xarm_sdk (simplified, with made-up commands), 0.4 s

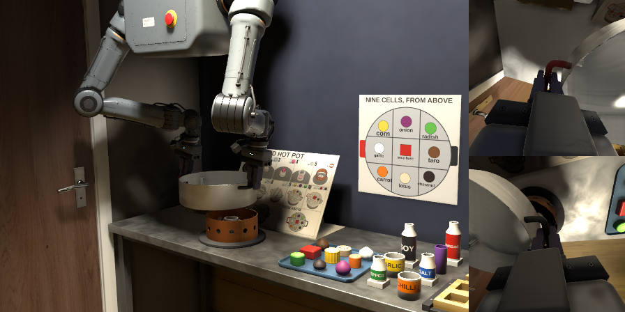R 222 -79 190, 0 13 -99, -1 -99 -13, 13. L 226 251 188, 0 20 -98, -1 -98 -20, 14. Base. Camera -1079 -1147 540, 74 66 -15, 66 -75 -3
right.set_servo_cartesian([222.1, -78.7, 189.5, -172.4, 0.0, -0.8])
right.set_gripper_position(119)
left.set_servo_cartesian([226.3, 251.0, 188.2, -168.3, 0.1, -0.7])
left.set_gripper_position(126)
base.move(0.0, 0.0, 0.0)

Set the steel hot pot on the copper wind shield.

right.set_servo_cartesian([194.3, -157.0, 190.4, -172.2, 0.1, -0.9])
right.set_gripper_position(1)
left.set_servo_cartesian([199.4, 172.9, 189.4, -168.1, 0.1, -0.7])
left.set_gripper_position(3)
